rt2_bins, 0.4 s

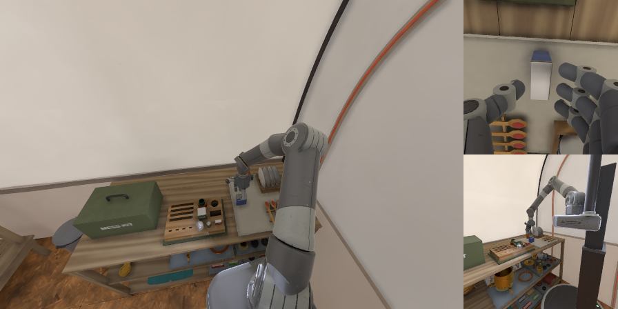R 588 -91 123, 0 0 -100, 99 -10 0, 44, tips 0 -35 176, 30 32 178, 0 33 178, -30 33 178. Base. Camera 21 134 959, 74 -21 -64, -27 -96 0

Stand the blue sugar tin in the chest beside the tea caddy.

0 128 128 106 128 128 126 212 128 138 128 128 119 128 128 119 128 128 119 128 128 128 128
